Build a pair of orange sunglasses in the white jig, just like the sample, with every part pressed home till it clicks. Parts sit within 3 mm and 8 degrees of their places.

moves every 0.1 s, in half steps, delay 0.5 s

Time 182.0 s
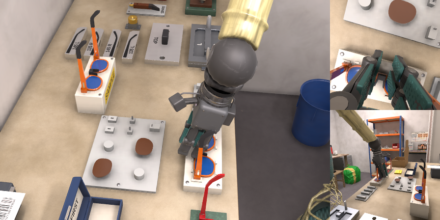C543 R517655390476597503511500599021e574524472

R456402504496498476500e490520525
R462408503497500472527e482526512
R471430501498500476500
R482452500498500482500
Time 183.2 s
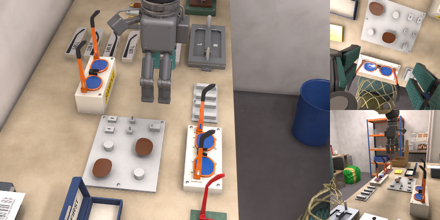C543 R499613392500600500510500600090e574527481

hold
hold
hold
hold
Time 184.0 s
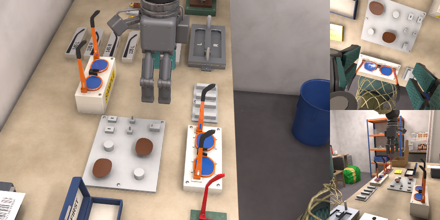C543 R499613391500600500510500600090e574527481

done
